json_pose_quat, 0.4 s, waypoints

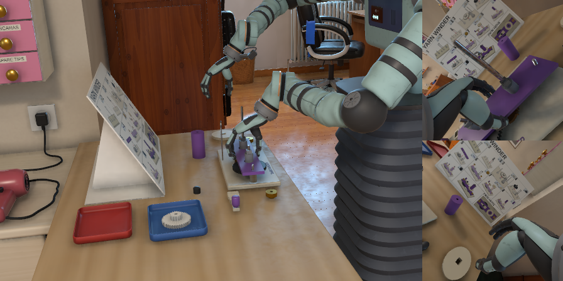R 472 -285 144, 0 0 -100, 100 3 0, 52, tips 12 7 104, 20 72 105, 5 72 105. L 440 -9 47, 0 0 -100, -100 3 0, 48, tips 13 -10 105, 21 -70 105, 6 -71 105. Base. Camera 646 1211 529, -9 -94 -34, -99 11 -6
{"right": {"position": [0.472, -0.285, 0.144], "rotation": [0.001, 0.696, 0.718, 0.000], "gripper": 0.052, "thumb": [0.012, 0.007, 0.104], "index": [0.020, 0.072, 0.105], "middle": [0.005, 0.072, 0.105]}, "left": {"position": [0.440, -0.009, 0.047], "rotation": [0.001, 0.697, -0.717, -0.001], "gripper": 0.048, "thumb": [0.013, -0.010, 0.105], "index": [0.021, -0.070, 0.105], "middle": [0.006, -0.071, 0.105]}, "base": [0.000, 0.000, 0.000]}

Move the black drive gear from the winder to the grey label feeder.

{"right": {"position": [0.470, -0.277, 0.147]}, "left": {"position": [0.439, -0.009, 0.125], "gripper": 0.033, "thumb": [0.015, -0.038, 0.099], "index": [0.019, -0.054, 0.103], "middle": [0.005, -0.057, 0.102]}}
